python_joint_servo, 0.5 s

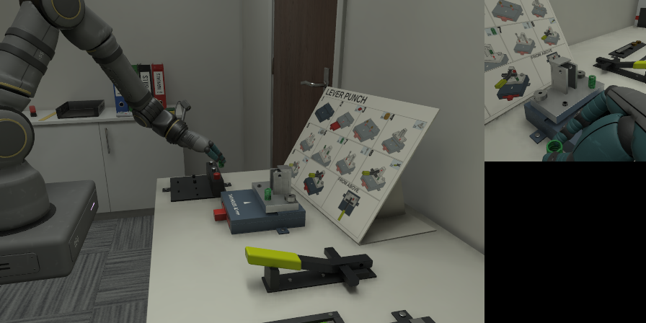R joints -44 27 1 118 96 -51 15, 481 209 103, 65 28 -71, 39 -92 0, 4, tips 12 26 105, 13 49 106, 5 37 56. Torso joints 502. Base. Camera 365 -678 385, 18 93 -31, 98 -20 -1
arm.servo_j([-0.765, 0.463, 0.023, 2.065, 1.671, -0.893, 0.263])
arm.gripper.move(0.004)
arm.move_thumb(0.012, 0.026, 0.105)
arm.move_index(0.013, 0.049, 0.106)
arm.move_middle(0.005, 0.037, 0.056)
torso.move(0.502)
base.move(0.000, 0.000, 0.000)

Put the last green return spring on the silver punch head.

arm.servo_j([-0.585, 0.556, -0.085, 1.937, 1.648, -0.782, 0.203])
arm.gripper.move(0.000)
arm.move_thumb(0.013, 0.036, 0.102)
arm.move_index(0.014, 0.039, 0.103)
arm.move_middle(0.005, 0.037, 0.054)
